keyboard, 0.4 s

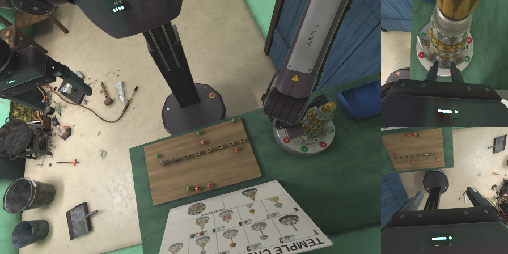R -358 322 198, 0 100 0, -97 0 -24, 110. L 231 668 209, 40 91 9, 21 0 -98, 30. Base. Camera 778, -18 93 32, 98 19 0

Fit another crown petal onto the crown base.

L> f8 w1 z10
